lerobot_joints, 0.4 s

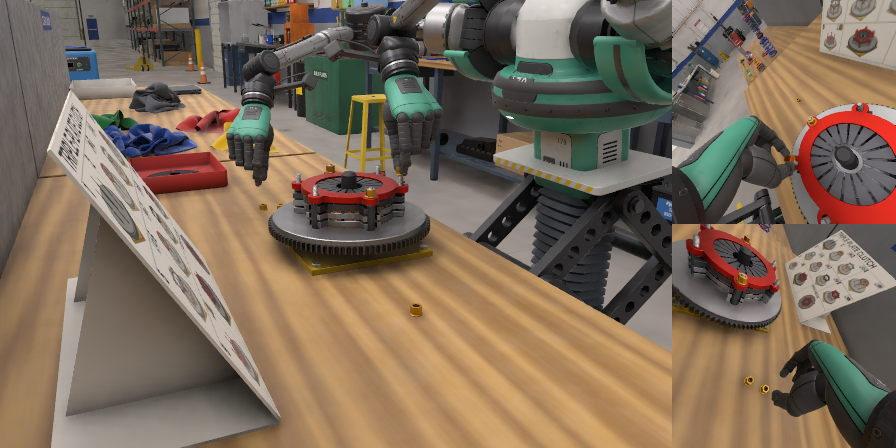R joints 106 64 -110 95 117 -47 -43, 531 -240 68, -1 0 -100, 49 87 0, 11, tips 15 29 125, 15 66 126, 6 44 74, -10 40 66, -21 39 59. L joints 127 9 -114 109 108 -101 171, 377 41 136, 0 0 -100, -14 -99 0, 1, tips 15 -36 124, 16 -59 125, 7 -45 63, -10 -43 56, -22 -42 51. Torso joints 230. Base. Camera 796 820 342, -35 -88 -32, -93 37 -1
{"right_j1.pos": 105.8, "right_j2.pos": 64.2, "right_j3.pos": -110.0, "right_j4.pos": 94.9, "right_j5.pos": 117.4, "right_j6.pos": -46.8, "right_j7.pos": -42.8, "right_grip.pos": 12, "right_thumb_x.pos": 14.6, "right_thumb_y.pos": 28.6, "right_thumb_z.pos": 124.6, "right_index_x.pos": 15.0, "right_index_y.pos": 66.0, "right_index_z.pos": 125.5, "right_middle_x.pos": 6.1, "right_middle_y.pos": 43.7, "right_middle_z.pos": 74.0, "right_ring_x.pos": -9.7, "right_ring_y.pos": 40.1, "right_ring_z.pos": 65.9, "right_little_x.pos": -21.4, "right_little_y.pos": 38.9, "right_little_z.pos": 59.2, "left_j1.pos": 127.2, "left_j2.pos": 9.3, "left_j3.pos": -113.9, "left_j4.pos": 109.0, "left_j5.pos": 107.7, "left_j6.pos": -101.3, "left_j7.pos": 171.2, "left_grip.pos": 1, "left_thumb_x.pos": 15.4, "left_thumb_y.pos": -35.8, "left_thumb_z.pos": 124.1, "left_index_x.pos": 15.8, "left_index_y.pos": -58.5, "left_index_z.pos": 125.1, "left_middle_x.pos": 6.9, "left_middle_y.pos": -45.3, "left_middle_z.pos": 62.8, "left_ring_x.pos": -10.3, "left_ring_y.pos": -42.7, "left_ring_z.pos": 55.6, "left_little_x.pos": -21.9, "left_little_y.pos": -41.6, "left_little_z.pos": 50.6, "t1.pos": 230.4, "forward.pos": 0.0, "left.pos": 0.0, "turn_left.pos": 0.0}

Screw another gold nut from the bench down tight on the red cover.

{"right_j1.pos": 105.5, "right_j2.pos": 64.3, "right_j3.pos": -110.1, "right_j4.pos": 95.1, "right_j5.pos": 117.1, "right_j6.pos": -46.3, "right_j7.pos": -42.7, "right_grip.pos": 12, "right_thumb_x.pos": 14.8, "right_thumb_y.pos": 28.6, "right_thumb_z.pos": 124.6, "right_index_x.pos": 15.2, "right_index_y.pos": 65.6, "right_index_z.pos": 125.0, "right_middle_x.pos": 6.0, "right_middle_y.pos": 43.9, "right_middle_z.pos": 74.3, "right_ring_x.pos": -9.7, "right_ring_y.pos": 40.2, "right_ring_z.pos": 65.5, "right_little_x.pos": -21.3, "right_little_y.pos": 38.9, "right_little_z.pos": 59.3, "left_j1.pos": 127.1, "left_j2.pos": 9.3, "left_j3.pos": -113.9, "left_j4.pos": 109.1, "left_j5.pos": 107.7, "left_j6.pos": -101.3, "left_j7.pos": 171.2, "left_grip.pos": 0, "left_thumb_x.pos": 16.5, "left_thumb_y.pos": -49.1, "left_thumb_z.pos": 119.5, "left_index_x.pos": 17.9, "left_index_y.pos": -45.8, "left_index_z.pos": 120.7, "left_middle_x.pos": 6.9, "left_middle_y.pos": -45.3, "left_middle_z.pos": 62.8, "left_ring_x.pos": -10.6, "left_ring_y.pos": -42.2, "left_ring_z.pos": 56.1, "left_little_x.pos": -21.2, "left_little_y.pos": -40.8, "left_little_z.pos": 51.5, "t1.pos": 230.4, "forward.pos": 0.1, "left.pos": 0.0, "turn_left.pos": 0.0}
